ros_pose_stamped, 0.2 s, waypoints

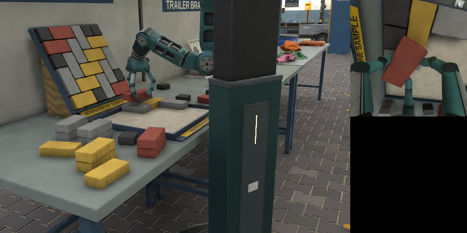R 334 173 91, 0 -1 -100, -99 -14 0, 66, tips 0 -51 152, 32 18 150, -31 18 151. Base. Camera -945 791 414, 81 -50 -29, -53 -85 -2
pose: {position: {x: 0.3344, y: 0.1730, z: 0.0906}, orientation: {x: 0.757, y: -0.654, z: 0.003, w: 0.002}}
gripper: {position: 0.0657}
thumb: {thumb_x: 0.0000, thumb_y: -0.0509, thumb_z: 0.1523}
index: {index_x: 0.0317, index_y: 0.0183, index_z: 0.1504}
middle: {middle_x: -0.0311, middle_y: 0.0180, middle_z: 0.1506}
base: {forward: 0.0000, left: 0.0000, turn_left: 0.000}

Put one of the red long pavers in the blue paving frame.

pose: {position: {x: 0.3140, y: 0.2557, z: 0.0861}, orientation: {x: 0.846, y: -0.533, z: -0.001, w: 0.000}}
gripper: {position: 0.0507}
thumb: {thumb_x: 0.0000, thumb_y: -0.0184, thumb_z: 0.1444}
index: {index_x: 0.0207, index_y: -0.0042, index_z: 0.1428}
middle: {middle_x: -0.0210, middle_y: -0.0041, middle_z: 0.1436}
base: {forward: -0.0005, left: 0.0000, turn_left: 0.001}
